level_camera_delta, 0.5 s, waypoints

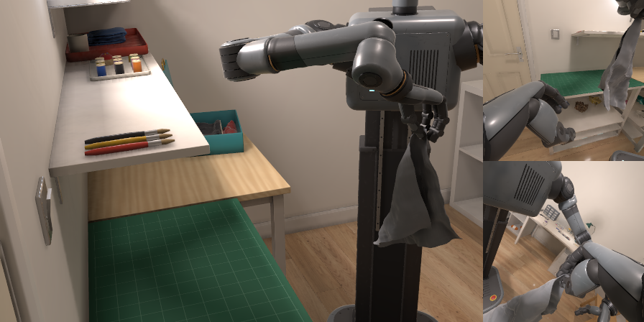R 357 399 1077, 18 98 10, 91 -20 35, 0, tips 13 45 120, 24 53 123, 6 56 124, -13 51 121. L 486 599 901, -31 78 55, 93 14 33, 40, tips 17 -18 123, 26 -75 125, 6 -75 125, -15 -76 121. Base. Camera 1581, -2 38 93, 100 6 0

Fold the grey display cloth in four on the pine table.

R499500500500501500500t506516493i499489495m500494497r500500500 L497500500500501500500t500500500i500500500m500499500r500500500 B479498591
